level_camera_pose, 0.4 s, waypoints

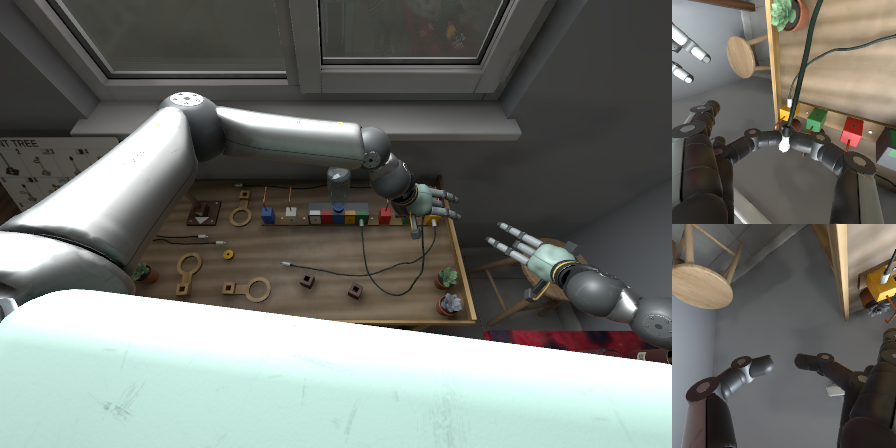R 499 616 265, 23 72 66, -89 -12 45, 21, tips 0 -20 129, 23 103 129, 0 19 131, -23 98 133. L 231 589 356, 55 82 16, -84 54 11, 6, tips 0 14 129, 23 -77 145, 0 -10 132, -23 -78 145. Base. Camera 1555, 0 88 48, 100 0 0
R625654316523572566411488545021t500500500i500500500m500500500r500500500 L558647339555582516416554511006t500500500i500500500m500500500r500500500 B500500500

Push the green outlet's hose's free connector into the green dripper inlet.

Rt500499500r500505495 L560672339554581522416554504000t500481486m500529475
